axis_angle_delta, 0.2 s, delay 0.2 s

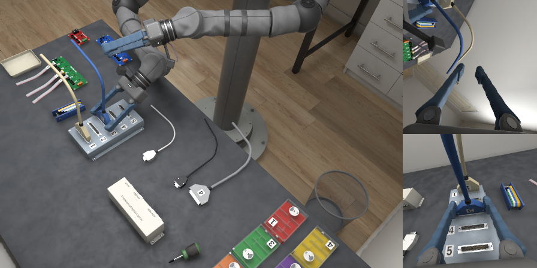R 624 -459 62, 66 -60 -44, -67 -74 1, 68. L 549 -427 301, 36 -90 -24, 59 3 81, 30. Camera 1351 -134 1073, -58 0 -82, -11 99 8

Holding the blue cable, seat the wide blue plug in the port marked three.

right position: 0.0 0.0 0.0; rotation: -0.66 -0.11 -0.75 0.7; gripper: 9.5
left position: 0.0 0.0 0.0
